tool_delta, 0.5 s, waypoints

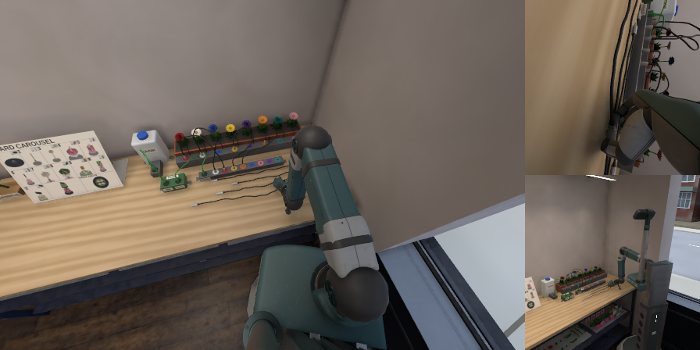R 121 891 529, 43 67 61, -82 -1 58, 3, tips 17 34 106, 18 59 108, 6 44 69. Base. Head 10 57. Camera 894, 0 84 54, 100 0 0

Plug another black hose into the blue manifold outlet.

R492500493501501503498t502515492i503485492m500500497 B500500500
